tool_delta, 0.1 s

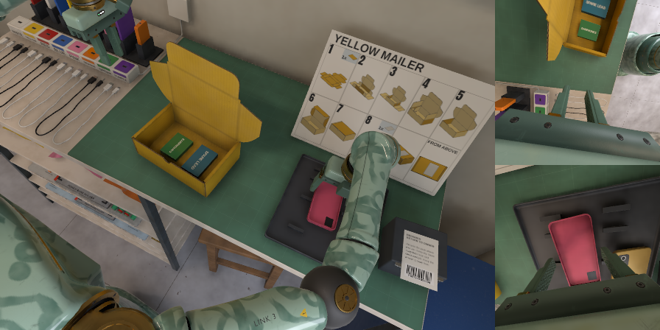R 261 707 375, -12 99 7, 93 14 -34, 86. L -279 514 616, 9 99 -6, -52 0 -85, 29. Base. Camera 747, 6 84 54, 100 -7 0

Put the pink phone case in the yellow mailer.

R500501514500500500500 L500500500 B500500500
